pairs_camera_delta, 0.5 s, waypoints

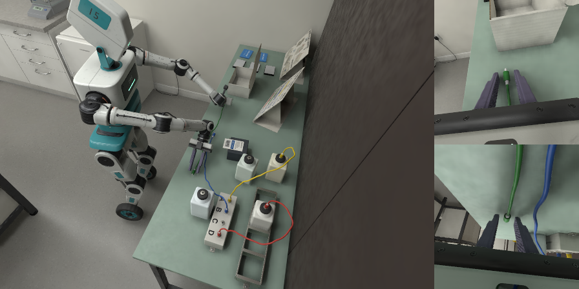R -129 142 1448, -28 96 1, 94 28 -18, 36. L 64 -314 1853, 20 -13 97, 95 26 -16, 36. Base. Camera 1217, 5 -65 -76

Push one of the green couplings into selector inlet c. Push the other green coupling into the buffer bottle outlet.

R: position x=+0 y=+1 z=+1 rotation rx=+0.0 ry=-0.1 rz=-0.1 grip=-36 | L: position x=+0 y=+0 z=+1 rotation rx=+0.6 ry=-0.3 rz=-0.3 grip=-36 | base forward=+0 left=+0 turn_left=+0.0
